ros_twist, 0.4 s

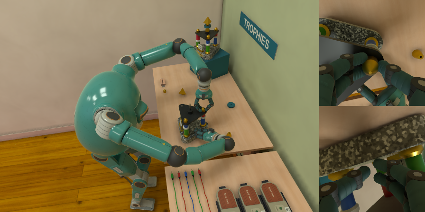R 470 -9 58, -56 72 -40, -83 -50 26, 4, tips 0 -11 146, 12 10 146, -12 10 147. L 501 57 174, 0 0 -100, 99 -16 0, 13, tips 0 16 145, 12 -14 146, -12 -15 147. Base. Camera 422 -884 1056, -14 74 -66, 99 8 -11

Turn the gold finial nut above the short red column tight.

right_twist: {linear: {x: 0.000, y: 0.000, z: 0.000}, angular: {x: 0.00, y: 0.00, z: 0.00}}
right_gripper: {position: 0.001}
right_thumb: {thumb_x: 0.000, thumb_y: 0.000, thumb_z: 0.000}
right_index: {index_x: 0.000, index_y: 0.000, index_z: 0.000}
right_middle: {middle_x: 0.000, middle_y: 0.000, middle_z: 0.000}
left_twist: {linear: {x: 0.000, y: -0.003, z: -0.001}, angular: {x: 0.00, y: 0.00, z: -2.07}}
left_gripper: {position: 0.000}
left_thumb: {thumb_x: 0.000, thumb_y: 0.000, thumb_z: 0.000}
left_index: {index_x: 0.000, index_y: 0.000, index_z: 0.000}
left_middle: {middle_x: 0.000, middle_y: 0.000, middle_z: 0.000}
cmd_vel: {linear: {x: 0.000, y: 0.000}, angular: {z: 0.000}}
